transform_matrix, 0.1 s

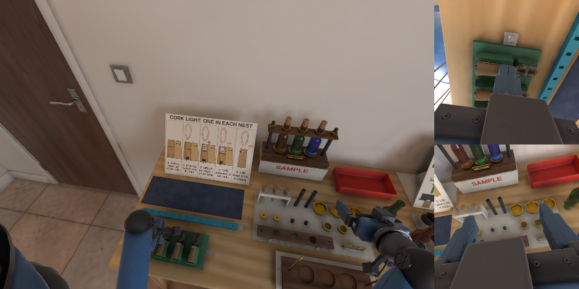R 453 -328 318, 82 0 -57, 0 -100 0, 94. L 346 276 65, 14 0 -99, 99 1 14, 0. Base. Camera 108 14 880, 67 12 -73, 18 -98 0
right matrix: 0.573 -0.001 0.819 0.453 -0.002 -1.000 0.000 -0.328 0.819 -0.001 -0.573 0.318; gripper: 0.094
left matrix: -0.007 0.991 0.135 0.346 1.000 0.007 -0.001 0.276 -0.002 0.135 -0.991 0.065; gripper: 0.000
base: 0.000 0.000 0.000

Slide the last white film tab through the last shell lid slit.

right matrix: 0.574 -0.001 0.819 0.453 -0.001 -1.000 0.000 -0.328 0.819 -0.001 -0.574 0.317
left matrix: -0.007 0.991 0.134 0.346 1.000 0.007 -0.001 0.276 -0.002 0.134 -0.991 0.063
